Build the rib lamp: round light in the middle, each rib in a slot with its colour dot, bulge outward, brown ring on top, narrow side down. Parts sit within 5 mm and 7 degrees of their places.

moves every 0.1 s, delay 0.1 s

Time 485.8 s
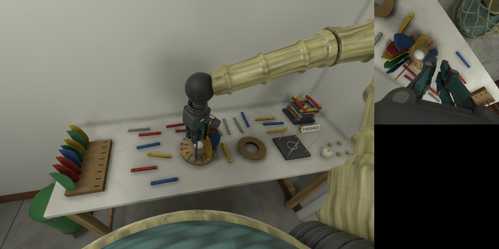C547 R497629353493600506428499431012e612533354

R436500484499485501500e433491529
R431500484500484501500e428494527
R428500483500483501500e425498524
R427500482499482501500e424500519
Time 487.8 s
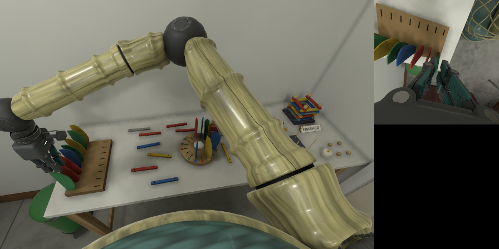C547 R380634322493600493517495402012e496546362

hold
hold
R500500500
hold
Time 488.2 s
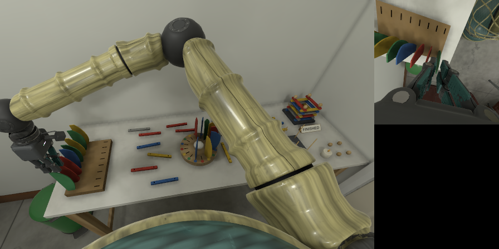C547 R379634322492599494517495402012e495546362

hold
R501500498
R503502497
R503506497
R501511498
R500516498500499500500e497510501
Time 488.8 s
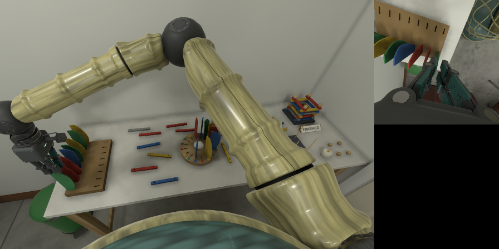C547 R380635321492599494517495402012e495546362

R500518499e498512502
R501514499
R501507500
R500503499
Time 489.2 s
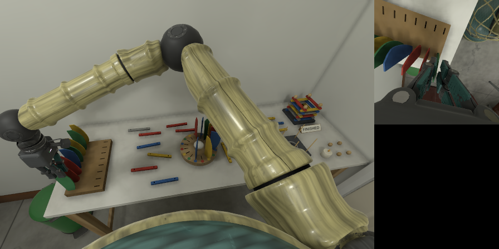C547 R381642321492599493518495402012e494550362

hold
hold
hold
R500500500500500500488
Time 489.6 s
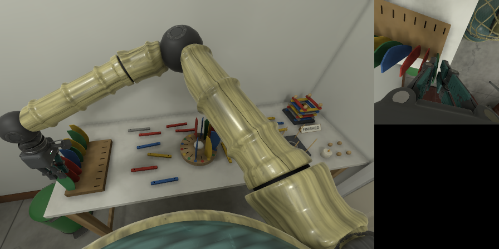C547 R380643321492599494518495402012e494550363

hold
hold
hold
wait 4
R500495500
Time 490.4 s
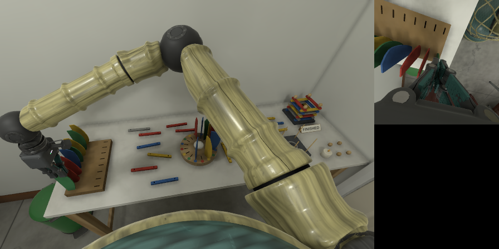C547 R380643321492599493518495402003e494550363

R500490500
R501482501e504492500
R502473502500501500500e507488500
R506463504e512481500
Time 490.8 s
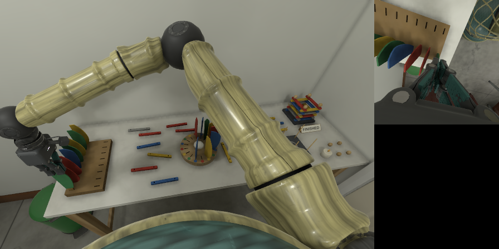C547 R381635321492599494517495402003e496546362

R512455505500502500500e518476501
R519448507500503500500e525472502
R525447510500504500500e531470502
R532453511500505499500e537472503
